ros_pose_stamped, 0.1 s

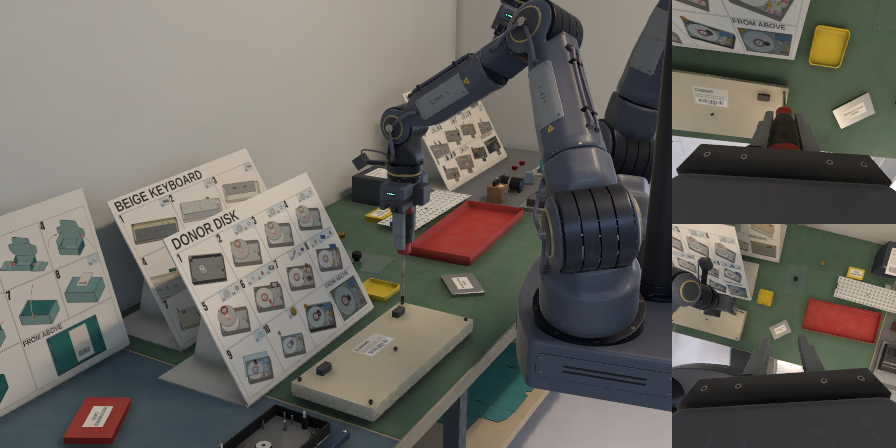R 327 -328 463, 39 5 -92, 15 -99 1, 38. L 423 -104 167, 0 0 -100, -14 -99 0, 29. Base. Camera -45 1360 754, 36 -87 -34, -93 -37 -2
right_pose: {position: {x: 0.3274, y: -0.3285, z: 0.4634}, orientation: {x: -0.977, y: -0.075, z: -0.199, w: 0.012}}
right_gripper: {position: 0.0383}
left_pose: {position: {x: 0.4234, y: -0.1041, z: 0.1675}, orientation: {x: 0.998, y: -0.068, z: 0.002, w: 0.002}}
left_gripper: {position: 0.0288}
base: {forward: 0.0000, left: 0.0000, turn_left: 0.000}

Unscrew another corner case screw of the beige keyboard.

right_pose: {position: {x: 0.3275, y: -0.3285, z: 0.4632}, orientation: {x: -0.977, y: -0.075, z: -0.199, w: 0.012}}
left_pose: {position: {x: 0.4243, y: -0.1064, z: 0.1658}, orientation: {x: 0.980, y: 0.201, z: 0.002, w: 0.001}}
left_gripper: {position: 0.0005}
